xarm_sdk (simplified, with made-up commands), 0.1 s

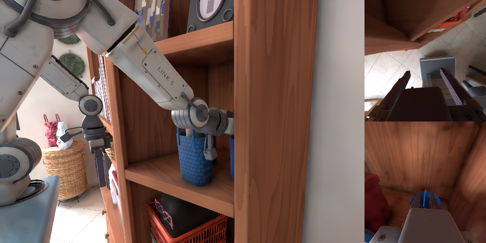R 887 -94 139, 92 17 -36, 18 -98 -1, 19. L 489 165 6, 0 0 -100, 0 -100 0, 80. Camera 453 -460 272, 50 85 -16, 86 -51 -5
right.set_servo_cartesian([887.4, -93.7, 139.2, -178.1, -68.9, 8.3])
right.set_gripper_position(199)
left.set_servo_cartesian([489.0, 165.1, 6.0, -180.0, 0.0, 0.0])
left.set_gripper_position(850)

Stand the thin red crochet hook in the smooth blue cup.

right.set_servo_cartesian([885.0, -95.2, 145.6, -178.8, -66.3, 8.2])
left.set_servo_cartesian([488.9, 165.2, 6.0, -180.0, 0.0, 0.0])
